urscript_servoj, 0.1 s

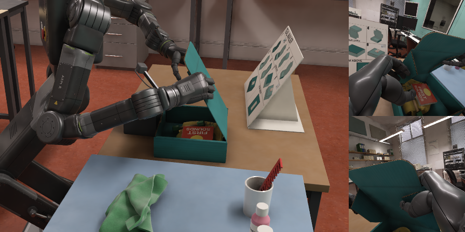R joints -22 12 57 126 104 -59 -13, 309 -386 985, 64 65 -41, 73 -36 58, 4, tips 15 34 124, 20 53 125, 5 53 124, -12 51 121, -27 52 109. L joints 72 18 -97 113 5 -29 123, 335 -203 949, -25 -79 -55, -86 45 -25, 36, tips 15 -22 124, 21 -73 125, 4 -73 125, -13 -73 121, -27 -75 109. Torso joints 284. Base. Camera -210 -1507 1468, 33 84 -43, 94 -35 3
servoj([-0.3894, 0.2095, 0.9951, 2.1999, 1.8157, -1.0306, -0.2302]) # right
rq_move(244) # right
set_thumb([0.015, 0.034, 0.124]) # right
set_index([0.020, 0.053, 0.125]) # right
set_middle([0.005, 0.053, 0.124]) # right
set_ring([-0.012, 0.051, 0.121]) # right
set_little([-0.027, 0.052, 0.109]) # right
servoj([1.2641, 0.3156, -1.6958, 1.9705, 0.0859, -0.4989, 2.1518]) # left
rq_move(159) # left
set_thumb([0.015, -0.022, 0.124]) # left
set_index([0.021, -0.073, 0.125]) # left
set_middle([0.004, -0.073, 0.125]) # left
set_ring([-0.013, -0.073, 0.121]) # left
set_little([-0.027, -0.075, 0.109]) # left
set_torso([0.284])
set_base([0.000, 0.000, 0.0000])

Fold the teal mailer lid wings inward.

servoj([-0.3763, 0.1585, 0.9993, 2.1850, 1.8524, -1.0526, -0.3432]) # right
rq_move(255) # right
set_thumb([0.013, 0.056, 0.115]) # right
set_index([0.020, 0.036, 0.117]) # right
set_middle([0.004, 0.049, 0.122]) # right
set_ring([-0.012, 0.049, 0.120]) # right
servoj([1.2424, 0.3174, -1.6976, 1.9725, 0.0731, -0.5012, 2.1470]) # left
rq_move(158) # left
set_thumb([0.015, -0.021, 0.124]) # left
set_index([0.022, -0.073, 0.125]) # left
set_ring([-0.012, -0.073, 0.121]) # left
set_base([0.000, 0.000, 0.0002])
